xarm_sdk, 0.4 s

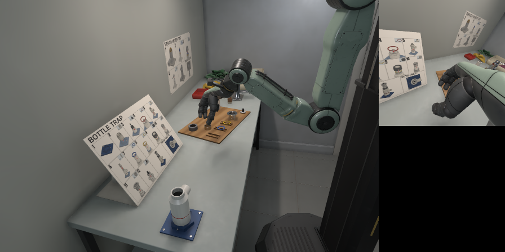R 521 -100 187, 32 13 -94, 36 -93 -1, 50, tips 19 21 149, 31 91 150, 8 91 150, -13 48 79. Base. Camera 487 779 617, 11 -88 -47, -99 -7 -10
arm.set_servo_cartesian([521.0, -100.3, 187.1, -179.4, -20.0, 20.6])
arm.set_gripper_position(369)
arm.move_thumb(19.4, 21.4, 149.0)
arm.move_index(30.7, 90.5, 150.0)
arm.move_middle(7.9, 90.6, 149.7)
arm.move_ring(-13.3, 48.4, 79.3)
base.move(0.0, 0.0, 0.0)

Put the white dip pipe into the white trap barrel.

arm.set_servo_cartesian([500.6, -197.6, 184.5, -179.9, -26.1, 10.3])
arm.set_gripper_position(367)
arm.move_thumb(19.6, 21.3, 149.0)
arm.move_index(30.8, 90.4, 149.9)
arm.move_middle(7.8, 90.4, 149.7)
arm.move_ring(-13.3, 48.6, 78.6)
